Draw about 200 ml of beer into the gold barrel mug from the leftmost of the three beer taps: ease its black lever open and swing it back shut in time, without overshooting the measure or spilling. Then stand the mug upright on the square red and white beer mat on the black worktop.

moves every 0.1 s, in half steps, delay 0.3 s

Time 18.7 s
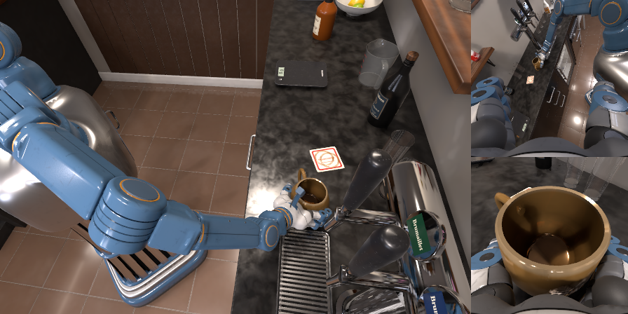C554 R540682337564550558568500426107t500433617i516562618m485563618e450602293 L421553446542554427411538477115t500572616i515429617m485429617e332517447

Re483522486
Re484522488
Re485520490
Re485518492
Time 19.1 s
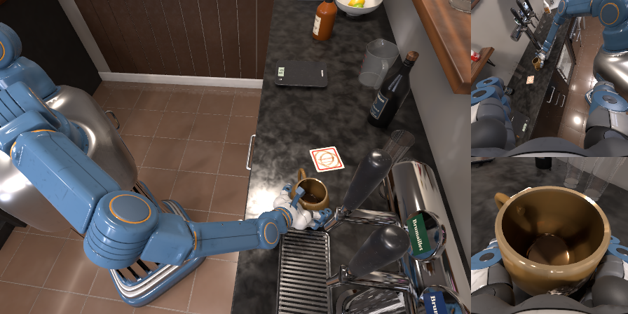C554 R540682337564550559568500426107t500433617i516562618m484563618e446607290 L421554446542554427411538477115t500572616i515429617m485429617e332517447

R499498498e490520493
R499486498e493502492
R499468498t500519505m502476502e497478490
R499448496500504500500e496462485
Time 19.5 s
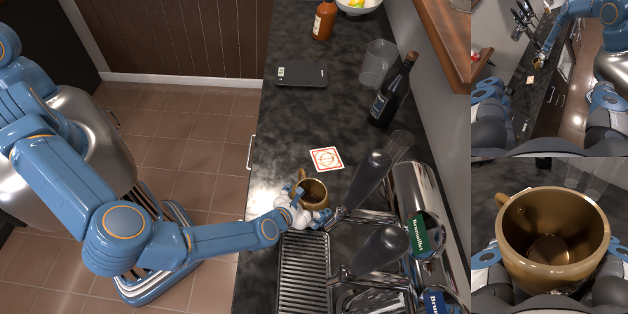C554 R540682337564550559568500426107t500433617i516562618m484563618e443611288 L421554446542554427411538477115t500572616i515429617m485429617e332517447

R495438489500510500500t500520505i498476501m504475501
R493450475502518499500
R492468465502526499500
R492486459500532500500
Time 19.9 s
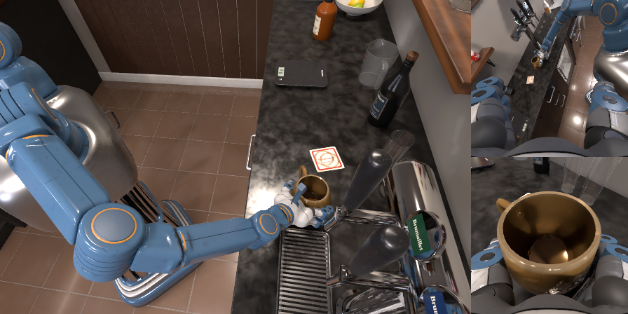C554 R539673336566550556565500424105t500433618i515559618m483562618e441604284 L421554446542554427410538477115t500572616i515429617m485429617e332517447

R493494456500536500500
R492498457500536500500m506476501
R492496457500534500500
R492496457501534498500
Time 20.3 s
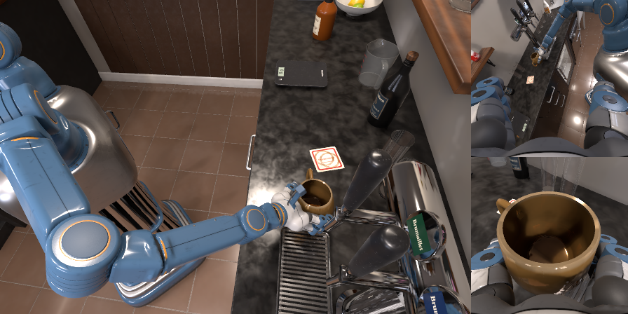C554 R538669327577550539545500411105t500433618i515559618m483561618e434604278 L421554446542554427410538477115t500572616i515429617m485429617e332517447

R491498455501536498500
R491498455500536500500
R492496457500536500500
R492496459500536500500
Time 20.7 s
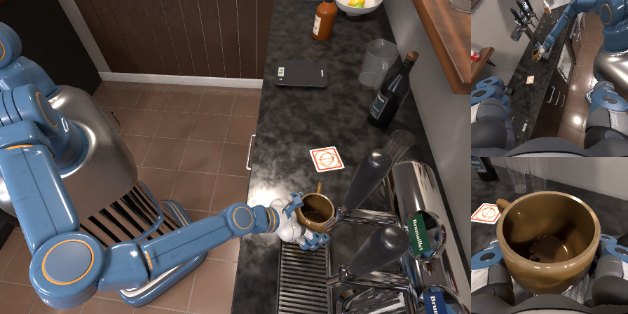C554 R536669317585550516519500402105t500433618i516559618m483561618e427611275 L421554446542554427410538477115t500572616i515429617m485429617e332517447

R492498457500534500500t500519505i496478500m506476501
R492500459499532498500
R493502460499532498500
R493512469500528500500
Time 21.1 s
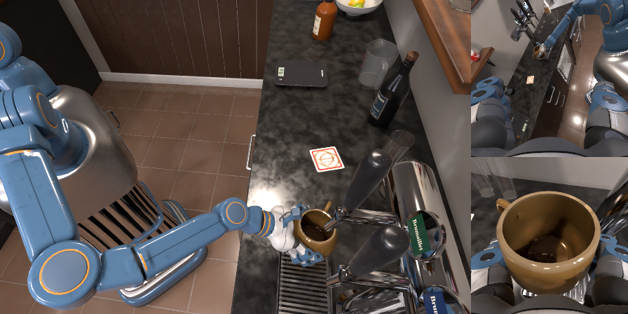C554 R535669307586551492491500400105t500433617i516559618m483561618e425616275 L421554446542554427410538477115t500572616i515429617m485429617e332517447

R495524476500520500500
R498526486500510500500
R499524496t500519505m507476501
R498512501499500498500
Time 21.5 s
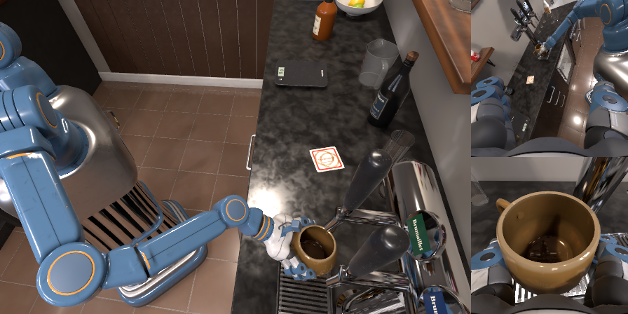C554 R534672301583550476472500404105t500433617i516559618m483561618e425620276 L421554446542554427411538477115t500572616i515429617m485429617e332517447

hold
R499510502 L502500499
Rt500518505i494478500m506475501
R499512504t500514504i497482501m502480502
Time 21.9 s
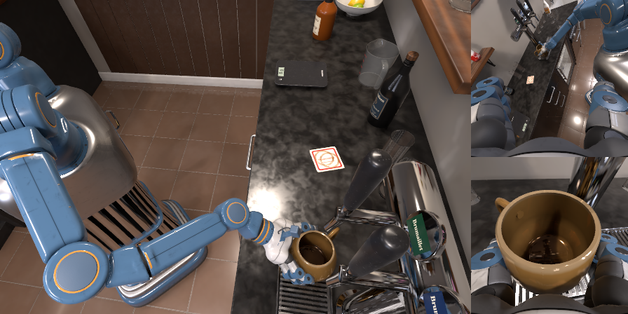C554 R533675299583549473469500405105t500433617i517559618m485561618e425624278 L420553446542554427411538477115t500572616i515429617m485429617e332517447

Rt500505502i498493501m501492501
R497512505t500499500i499500500m499500500
Rt500499500i499501500m500501500
Rt500499500i499501501m500501501
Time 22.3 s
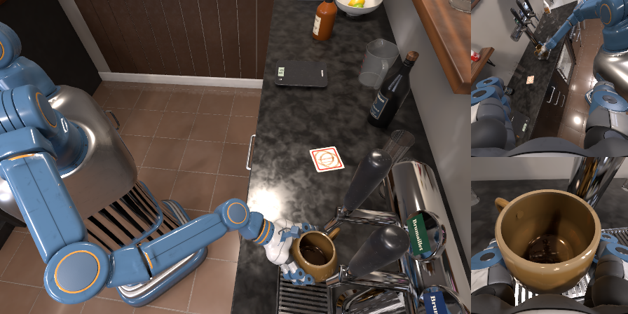C554 R534675299583549473469500405106t500432617i518559618m485562618e425624278 L420553446542554427411538477115t500572616i515429617m485429617e331517447

Rt500499500i499501501m500502501
Rt500496497i499504501m500505500
Rt500488492i497515495m500513495
Rt500485489i497519492m500514494
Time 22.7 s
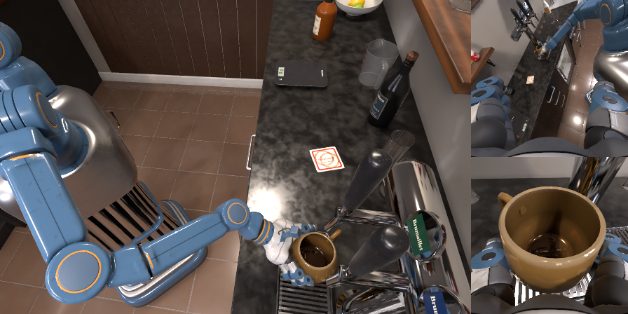C554 R534676299583550473469500405113t500429616i518564618m485565618e425624278 L420553446542554427411538477115t500572616i515429617m485429617e331517447

Rt500490493i498513493
Rt500497498i499505496
Rt500502501i500501499m500502498
R498498501t500502502
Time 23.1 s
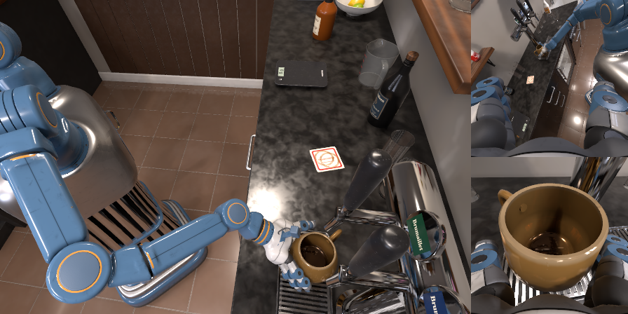C554 R534676299583550474470500405115t500417608i515579612m485578613e425624278 L421553446542554427411538477115t500572616i515429617m485429617e331517447

R487492504
R473482506
R454472513e471490479
R441464519e464490477
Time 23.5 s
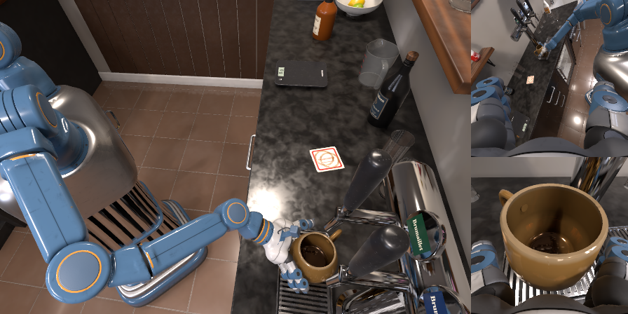C554 R533676300583550474470500405115t500418609i515580611m485579612e425624278 L421553446542554427411538477115t500572616i515429617m485429617e331517447

R439462518e462486476
R442464517e467484480
R464478511e480490489
R488492503
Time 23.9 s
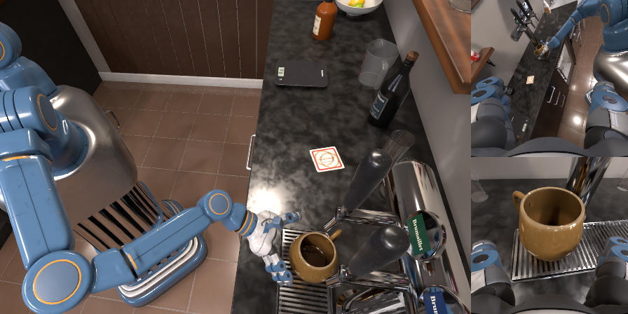C554 R521668304583550474470500405115t500419609i515580611m485580611e417621272 L420553446542554427411538477115t500572616i515429617m485429617e331517447

hold
hold
R492484502501500504500t500502501i500498501m500498501
R483466507502500506500t500507505i500492505m500492505
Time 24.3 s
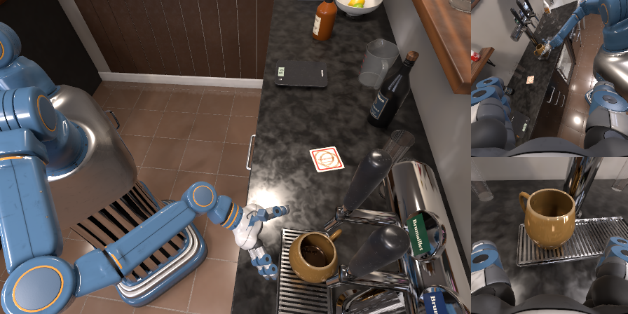C554 R516665305583550474470500405115t500419610i515580611m485580611e414620271 L421554446542554427411538477115t500572616i515429617m485429617e331516447

R476448509503500510500t500511506i500488506m500488506
R469432509504500513500t500512505i500488505m500489505e498444486
R469416509504500513500t500513503i500489503m500489503
R474406510504500513500t500511501i500489501m500488501
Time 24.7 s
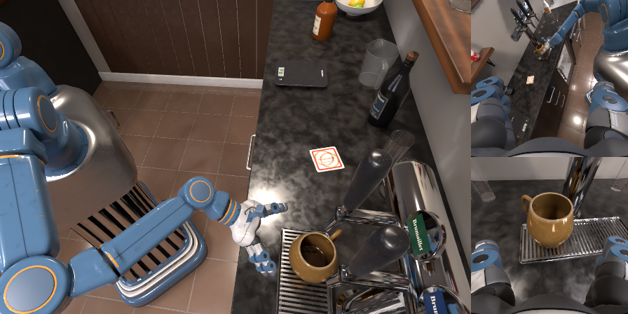C554 R513659306580554474470500405115t500424613i515575615m485575615e414613269 L420553446542554427411538477115t500572616i515429617m485429617e331516447

R479400506504500513500t500512500i500487500m500487500e500408492
R486398502506500513500t500511500i500488500m500489500e496414499
R494396500505500511500t500511500i500489500m500489500e496420501 Le500500500
R499396496503500510500t500511500i500488500m500488500e495424506
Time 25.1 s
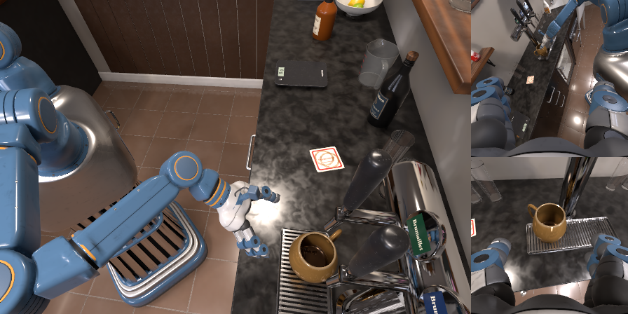C554 R507641308575561476469500405103t500437616i515563618m485562618e413600266 L420553446542554427411538477115t500572616i515429617m485429617e331517447

R501396496503500510500t500511500i500488500m500488500e496428509
R499398496503500510500t500501500i500499500m500499500e495436512
R499396496503500510500t500509499i500493500m500493500e498440515
R501398496502500508500t500503500i500496500m500496500e501446516
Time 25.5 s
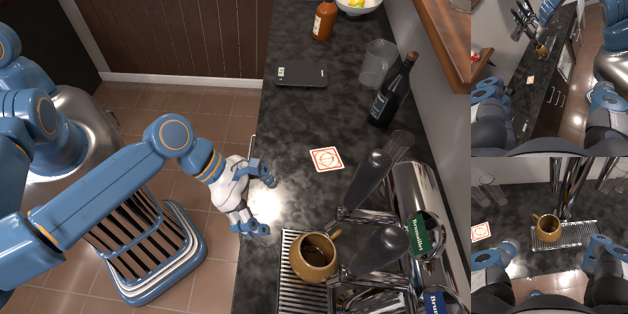C554 R506616308569569478470500405074t500451616i515548618m485548618e412578267 L420553446542554427411538477115t500572616i515429617m485429617e331517447

R507398496502500508500t500504500e506450519
R513398494502500508500t500506499i500495499m500495499e513452523
R517400493502500506500t500514497i500489498m500489498e518456526
R522402489501500504500t500503500i500497500m500497500
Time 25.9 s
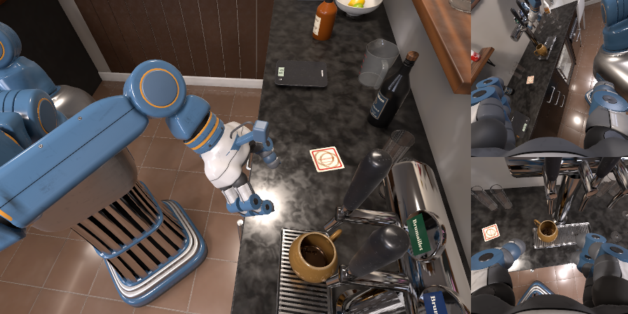C554 R506592307564574479470500405065t500456616i515543618m485543618e412566271 L420554446542554427411538477115t500572616i515429617m485429617e331517447

R528402488t500497500i500502500m500502500
R532406489501500502500t500493501i500504501
R533418490
R530432489
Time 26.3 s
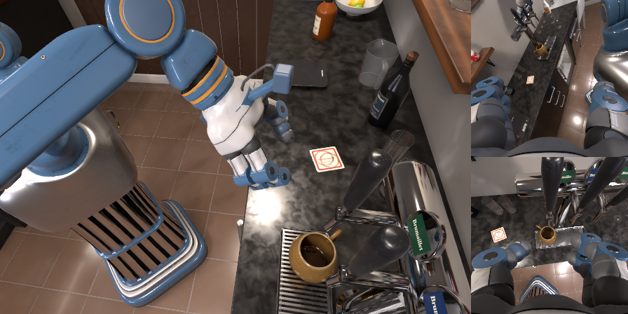C554 R511570305562576480470500405054t500462615i515538617m485538617e416556277 L420553446542554427411538477115t500572616i515429617m485429617e331517447

R524450491
R515466494
R507482496
hold
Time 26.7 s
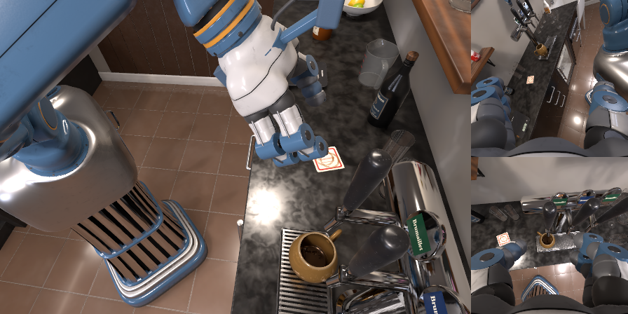C554 R518555303561577481470500405061t500457616i515541617m485541617e422549285 L421554446542554427411538477115t500572616i515429617m485429617e331517447

hold
hold
R513516496t500505500i500495500m500495500
R527534492
R544554485t500505500i500495500
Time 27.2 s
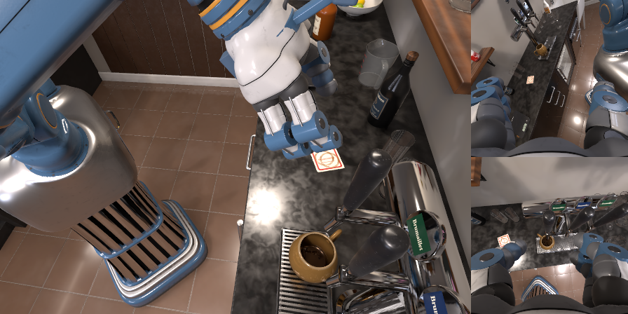C554 R519553302561577481470500405061t500457616i515541617m485541617e423548286 L421553446542554427411538477115t500572616i515429617m485429617e331517447

R555566482t500505500i500495500m500495500
R553564482t500504500m500496500
R544556485t500505499i500495499m500496500
R532544489t500502500i500499500m500499500
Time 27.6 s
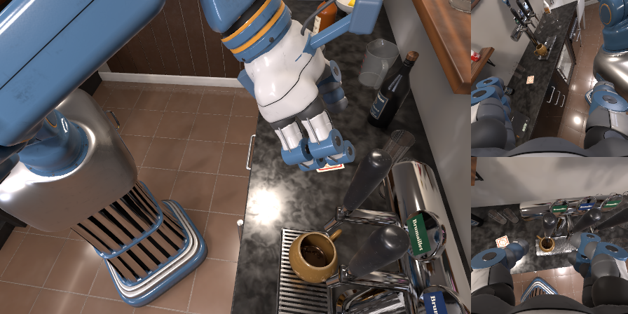C554 R526562300561577480470500405053t500462616i515537618m485537617e428554286 L420553446542554427411538477115t500572616i515429617m485429617e331517447

R525532493t500504499i500496499m500497500
R513516496t500500501i500501500m500499500
R504504499t500499500i500501500
hold
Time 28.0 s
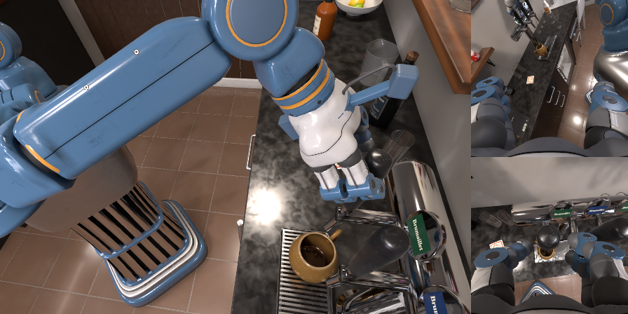C554 R535572297561577481470500405045t500466615i515533617m485534617e432558286 L421554446542554427411538477115t500572616i515429617m485429617e331517447

Rt500499500
hold
hold
Rt500505500i500496500m500496500
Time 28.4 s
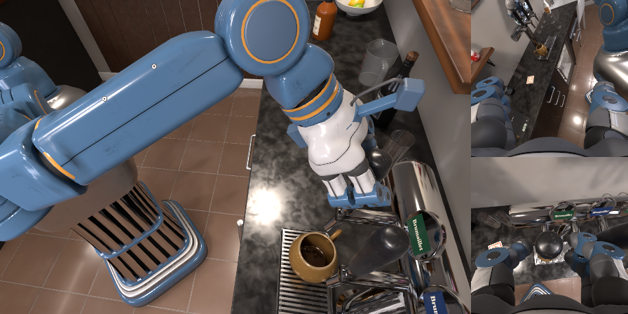C554 R537575297561577481470500405045t500466616i515533617m485533617e434560286 L421553446542554427411538477115t500572616i515429617m485429617e331517447

hold
R498498499i500496500m500496500
Rt500505500i500496500m500496500
Rt500505500i500496500m500496500
Rt500501500i500496500m500496500
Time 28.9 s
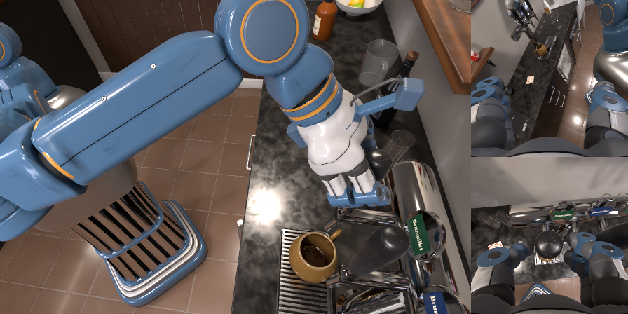C554 R537575297561577481470500405039t500469616i515531617m485530617e434560286 L421553446542554427411538477115t500572616i515429617m485429617e331517447

Rt500499500i500495500m500496500
Ri500495500m500496500
Ri500495500m500496500
Ri500495500m500496500
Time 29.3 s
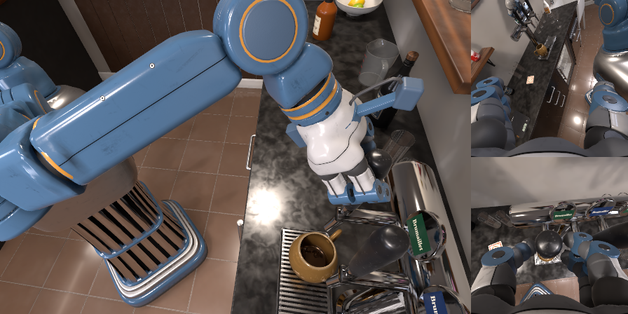C554 R536574297561577481470500405033t500472616i515527617m485527617e434560286 L421554446542554427411538477115t500572616i515429617m485429617e331517447

Ri500495500m500496500
Ri500499500m500496500
R500500500m500495500
Ri500501500m500495500
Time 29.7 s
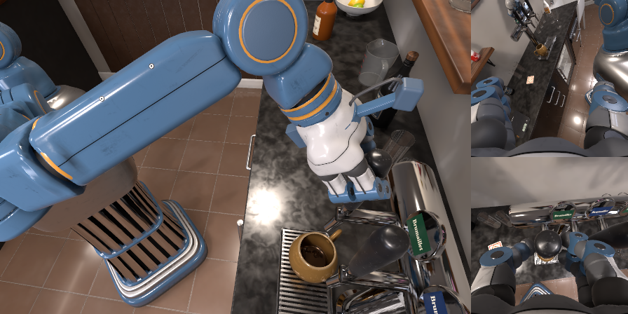C554 R536574297561577481470500405030t500470616i515522618m485522617e433560286 L420553446542554427411538477115t500572616i515429617m485429617e331517447

Rm500495500
Rm500495500
Rt500502499i500497499m500499499
Rt500505498i500495498m500497498
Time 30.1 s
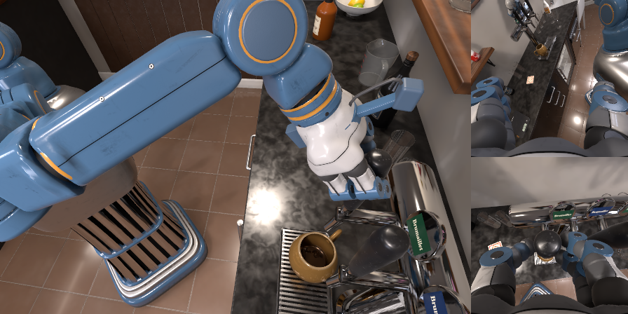C554 R536574297561577481470500405028t500470616i515523618m485518617e433560286 L420553446542554427411538477115t500572616i515429617m485429617e331517447

Rt500508497i500493497m500496497
Rt500508497m500495497
Ri500494497m500495497
Rm501495497
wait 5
R498496501
hold
hold
R486498502499500488500
R474502503497500474500e452512456
R466504504495500470500
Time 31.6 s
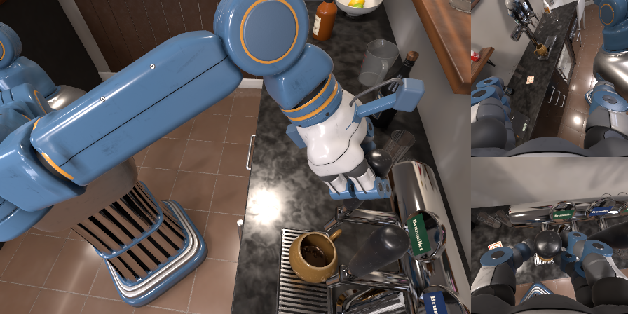C554 R536575297561577481470500405024t500472615i515521617m484516617e434560286 L421553446542554427410538477115t500572616i515429617m485429617e331517447

R466506504495500470500
R470506503496500472500t500508497i499493497m502495497
R471508502498500471500t500509497i499492497m502494497
R471510502497500470500t500507498i499493498m502495498
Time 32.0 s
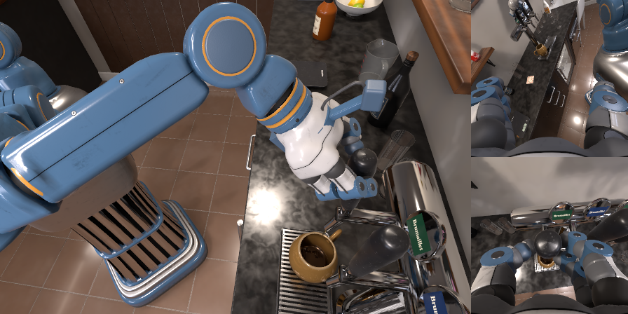C554 R532575297572566479470502405024t500472615i515521617m484516617e425561279 L421553446542554427410538477115t500572616i515429617m485429617e331517447

R472512504496500472500i499493497
R482506503497500484500m503495498
Rt500507497
R500498500
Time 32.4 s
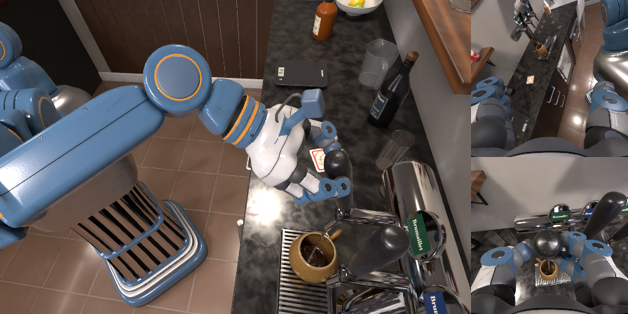C554 R525578298586545477471506405024t500472616i515521618m484516617e412568270 L421553446542554427410538477115t500572616i515429617m485429617e331517447

hold
hold
hold
hold
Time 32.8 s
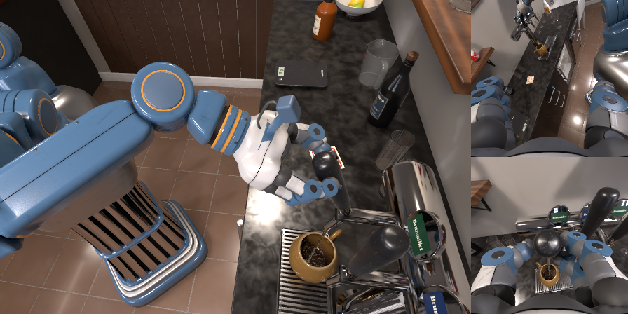C554 R523579299588541476471507405024t500472616i515521618m484516617e412568270 L421553446542554427410538477115t500572616i515429617m485429617e331517447

hold
hold
hold
hold
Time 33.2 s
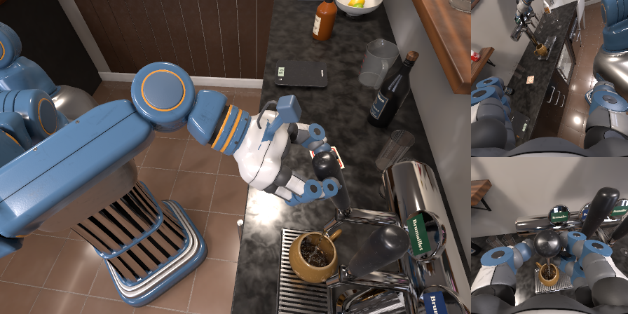C554 R523579299588542476471507405024t500472615i515521618m484516617e412568270 L421553446542554427411538477115t500572616i515429617m485429617e331517447

hold
hold
hold
hold
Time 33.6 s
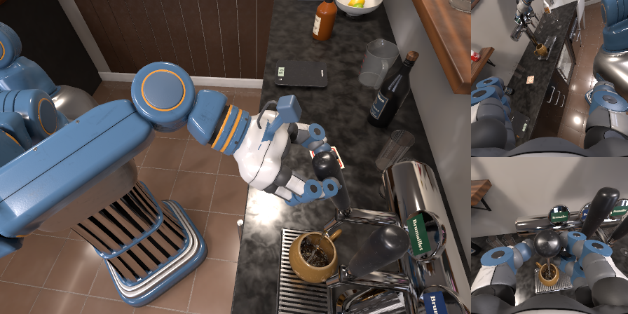C554 R523579299588542476471507405024t500472615i515521618m484516617e412568270 L421553446542554427411538477115t500572616i515429617m485429617e331517447

hold
hold
hold
hold
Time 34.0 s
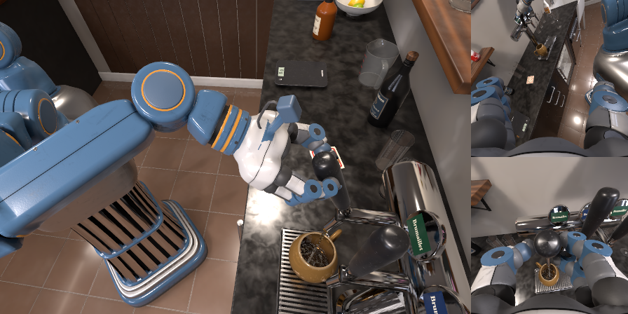C554 R523579299588542476471507405024t500472615i515521618m484516617e412568270 L421553446542554427411538477115t500572616i515429617m485429617e331517447

hold
hold
hold
hold
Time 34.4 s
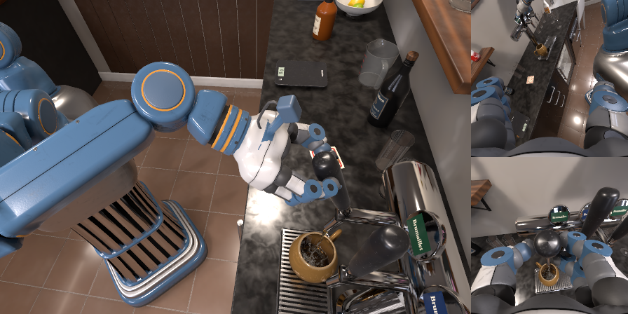C554 R523579299588542476471507405024t500472615i515521618m484516617e412568270 L421553446542554427411538477115t500572616i515429617m485429617e331517447

hold
hold
hold
Ri498493497m504496498
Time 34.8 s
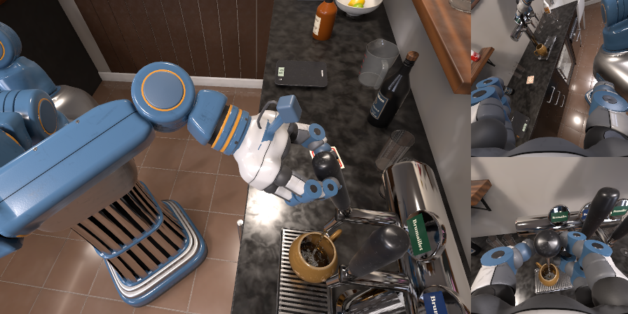C554 R523579299588542476471507405024t500472615i515521618m484516617e412568270 L421553446542554427411538477115t500572616i515429617m485429617e331517447

hold
hold
hold
hold
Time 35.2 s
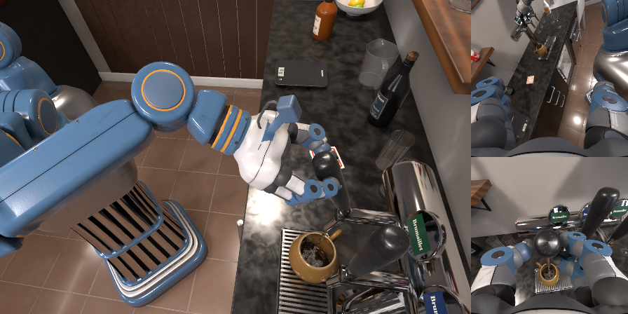C554 R523579299588542476471507405024t500472615i515521618m484516617e412568270 L421553446542554427411538477115t500572616i515429617m485429617e331517447

hold
hold
hold
hold
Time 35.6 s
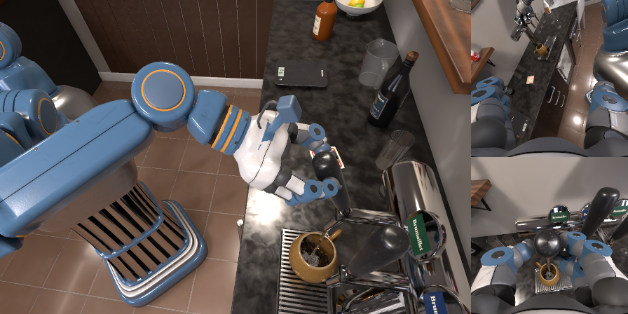C554 R523579299588542476471507405024t500472615i515521618m484516617e412568270 L421553446542554427411538477115t500572616i515429617m485429617e331517447

hold
hold
hold
hold
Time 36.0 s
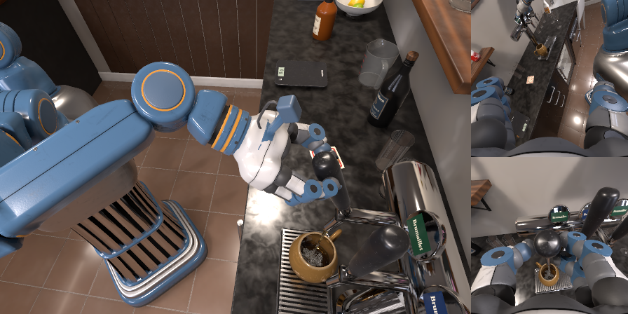C554 R523579299588542476471507405024t500472615i515521618m484516617e412568270 L421553446542554427411538477115t500572616i515429617m485429617e331517447

hold
hold
hold
hold
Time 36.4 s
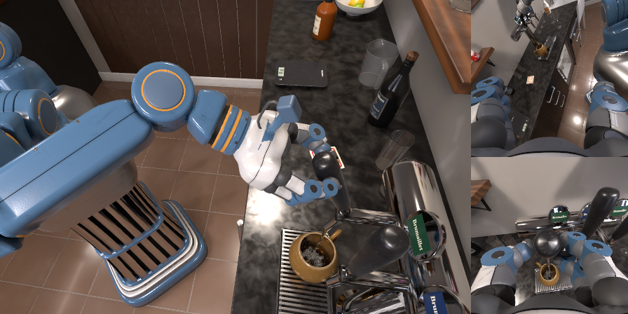C554 R523579299588542476471507405024t500472615i515521618m484516617e412568270 L421553446542554427411538477115t500572616i515429617m485429617e331517447

hold
hold
hold
hold
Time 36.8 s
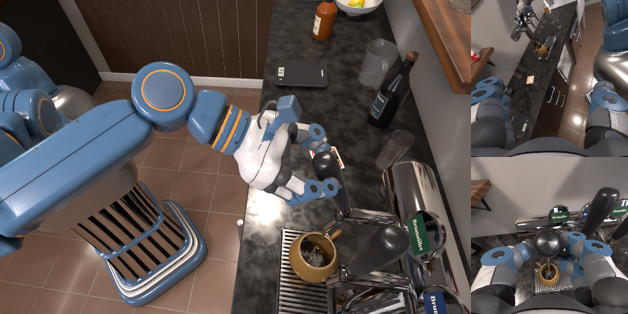C554 R523579299588542476471507405024t500472615i515521618m484516617e412568270 L421553446542554427411538477115t500572616i515429617m485429617e331517447

hold
hold
hold
hold
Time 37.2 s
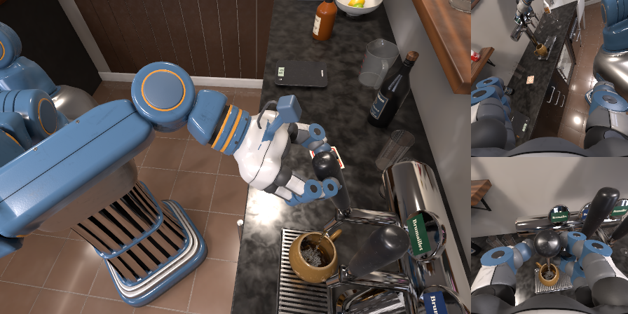C554 R523579299588542476471507405024t500472615i515521618m484516617e412568270 L421553446542554427411538477115t500572616i515429617m485429617e331517447

hold
hold
hold
hold
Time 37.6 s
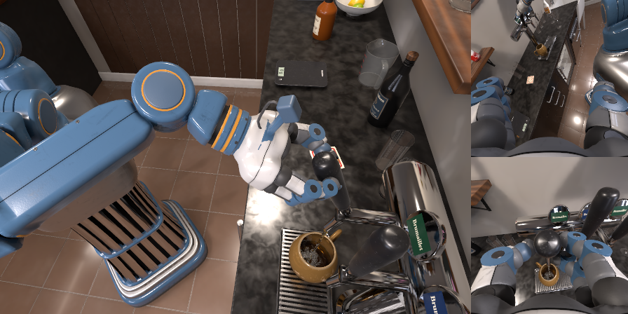C554 R523579299588542476471507405024t500472615i515521618m484516617e412568270 L421553446542554427411538477115t500572616i515429617m485429617e331517447

Ri497493496m505496498
hold
hold
hold
